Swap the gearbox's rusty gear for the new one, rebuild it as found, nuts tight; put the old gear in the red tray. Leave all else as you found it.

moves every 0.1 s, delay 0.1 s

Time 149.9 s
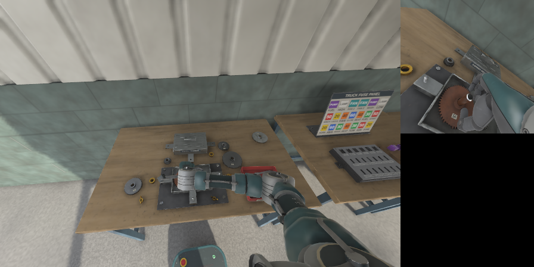C547 R476674331492600501492498600028t516517607i516577608m506544574r490540566l478539559e564616291 E492547

R499509499
R499504499m500500501
hold
hold
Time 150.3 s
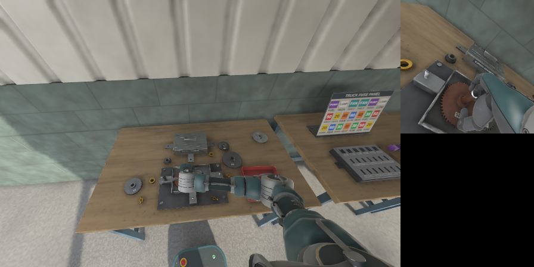C547 R476678331492600501492498600028t516517607i516577608m506544575r490540566l478539559e564617290 E492547

hold
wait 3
R498507497t500505500i500495500
R497514496
R498513497i501495500
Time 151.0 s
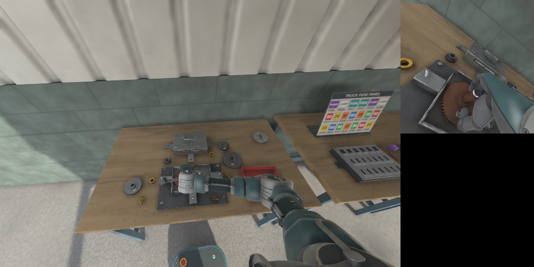C547 R476681331492600501492499600023t516520607i516573608m506544575r490540566l478539559e563618289 E492547

R498507499t501503500i501495500
Ri501495500
Ri500499500
Rt501503500
Rt500504500
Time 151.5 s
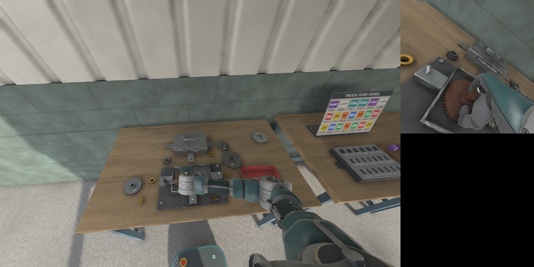C547 R475682331491600501492498600019t517523606i517570608m506543574r490540566l478539559e563619289 E492547

Rt500504500
Rt500504500
hold
Rt500502499i500495498m500500499
Rt501511496i502486494m500500497r500500498l500501498
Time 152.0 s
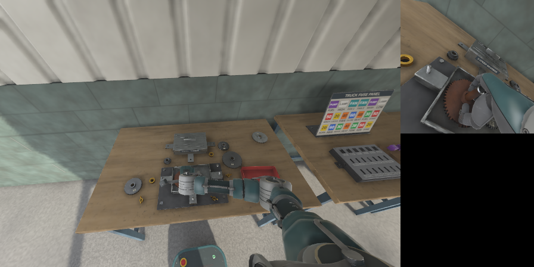C547 R476682331491600501492498600014t517527606i517568607m506544573r490540566l478539559e563619289 E492547

Rt502520491i504479489r500500497l501500497
Rt503523490i505478488m500500497l501501497
Rt503524489i505477487m500500497r500500497l501501498
Rm500500497r500500497l501500498
Rm500500497l500500498
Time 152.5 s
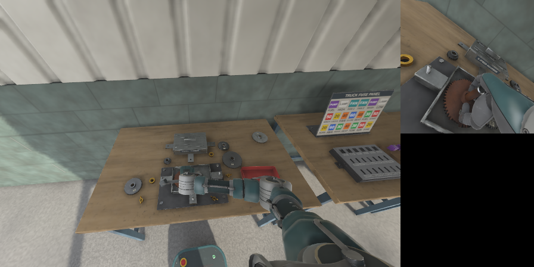C547 R475682331491600501492499600013t517528606i517568607m506544570r490540562l479540556e563619289 E492547

Rm500500497r500500497l500500498
hold
Rm500500497r500501497l500501498
R498499498
R498497498
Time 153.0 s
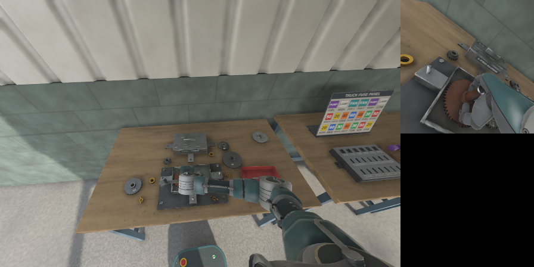C547 R476682331491600501492499600013t517528606i517568608m506544567r490541558l479541553e563619289 E492547

R498494498m500500497r500501498l500501498
R498490498e502495504
R498482499e503493506
R497475499t503523487m500501498r499502499e504493507
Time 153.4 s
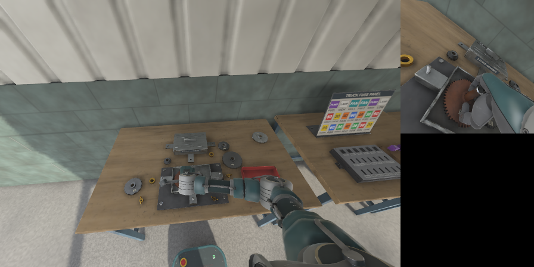C547 R476680330492600500492499600013t517528607i517568608m506544564r490541556l478542551e564618289 E492547

R497472499e504493507
R497470499e503492507
R497469499e503492507
R497470499e503492507
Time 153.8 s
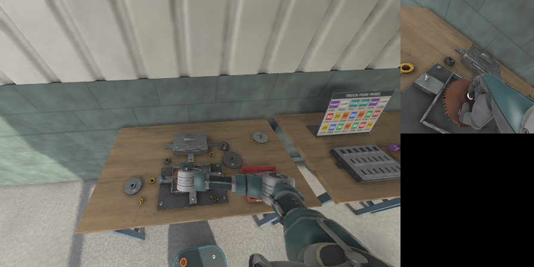C547 R476670330492600500492499600013t517529607i517569609m506545563r490543556l478542551e565615291 E492547

R497472500501500501500e502492507
R499472500e503492507
R506474499e509491505
R517479499e518490501
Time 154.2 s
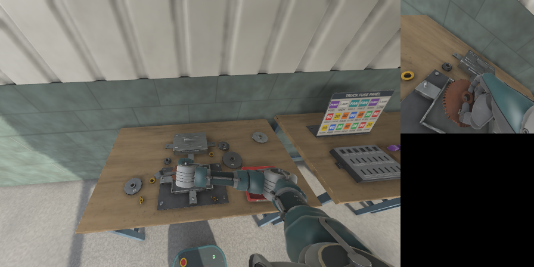C547 R477660330491600501492498600013t517529607i517568609m506545563r490543556l478542551e567612294 E492547

R533487499e533488494
R545493498e544485487
R551498496e548481483
R551499496e547479479
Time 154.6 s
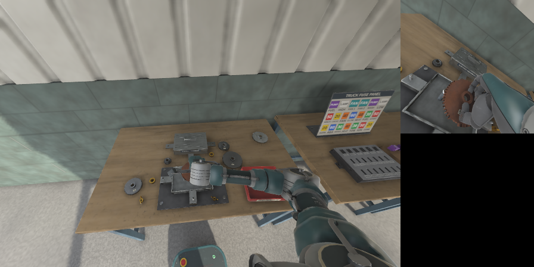C547 R494657329491600501492498600013t517529607i517568609m506545563r490543556l478542551e584606289 E492547

R550501496e545477477
R549501496e542473476
R550502496e539471475
R550501497e536469474
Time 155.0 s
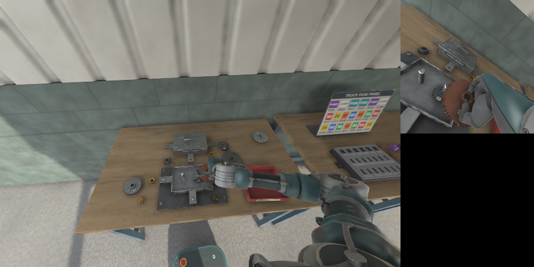C547 R516659328491600501492498600013t517529607i517568609m506545563r490543556l478542551e601595278 E492547

R551502496e532468473
R551503496e529466473
R550503496
R550503496
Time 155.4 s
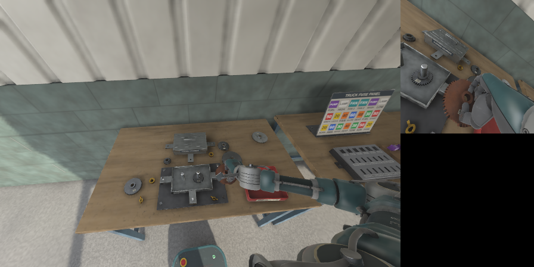C547 R538661327491600501492498600013t517529607i517568609m506545563r490543556l478542551e614582267 E492547

R550504497500500499500
R551505497
R550504496
R550505496
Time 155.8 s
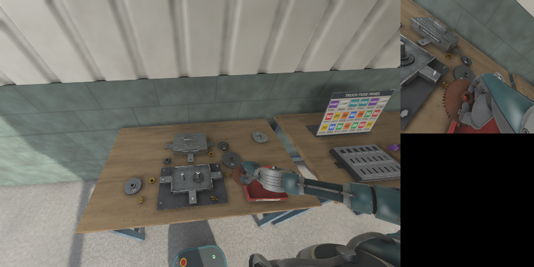C547 R560664327491600501492498600013t517529607i517568609m506545563r490543556l478542551e620570258 E492547

R549506496
R547507496
R538508497
R527508497
